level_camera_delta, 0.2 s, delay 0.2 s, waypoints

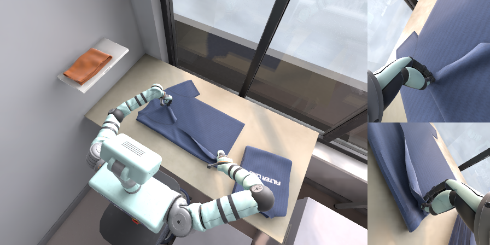R 180 1125 319, 0 100 -8, 14 8 99, 7, tips 13 30 104, 18 50 105, 4 50 105. L -154 1122 719, -20 97 -15, -78 -25 -57, 0, tips 11 -45 99, 17 -37 101, 2 -50 106. Base. Camera 1151, -3 89 46, 100 3 0

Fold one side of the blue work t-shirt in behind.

R502500505507504499514t499492501i500507500m500507500 L505501504500500499522t502524506i500481505m501494500 B500500500
